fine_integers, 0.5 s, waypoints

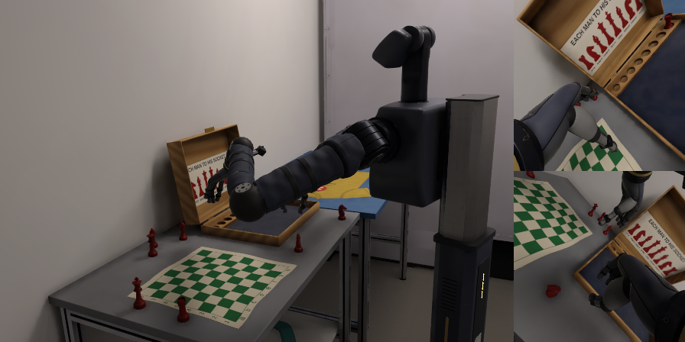R 383 151 119, 4 3 -100, 81 58 5, 20, tips 15 22 124, 15 72 126, 7 43 74, -10 41 66, -21 39 59. L 538 302 152, 0 0 -100, -100 0 0, 96, tips 15 12 123, 21 -106 124, 4 -106 125, -13 -107 122, -28 -104 102. Base. Camera -555 1191 608, 71 -67 -24, -69 -72 -4
38333,15096,11911,14298,27711,648,2029,1515,2220,12432,1527,7157,12574,656,4339,7413,-1008,4059,6580,-2115,3947,5920,53848,30198,15201,22218,-22203,-10,9600,1512,1201,12308,2107,-10567,12423,400,-10621,12530,-1250,-10689,12154,-2811,-10440,10220,0,0,0

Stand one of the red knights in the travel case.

32640,19007,9805,13619,28068,658,2035,1505,2242,12432,1517,7129,12573,651,4358,7366,-1010,4057,6533,-2083,3950,5936,53818,30218,15186,22218,-22205,1,9600,1512,1201,12308,2107,-10567,12423,401,-10621,12529,-1250,-10689,12155,-2811,-10440,10220,0,0,2
